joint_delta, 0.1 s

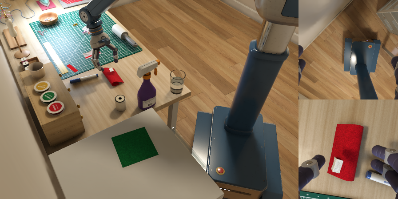R joints 63 80 44 46 -69 -77, 126 -717 81, 21 31 -93, 84 -55 1, 69, tips 0 -44 145, 12 43 146, -12 42 146. L joints 158 0 93 0 -64 90, 546 225 486, 0 0 -100, 0 -100 0, 126, tips 0 75 145, 12 -74 147, -12 -74 147. Torso joints 838. Camera 1030 -306 859, -67 -16 -72, -23 97 0

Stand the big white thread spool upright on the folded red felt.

R627508500271544614501t500500500i500501500m500501500 L499500499500500500500
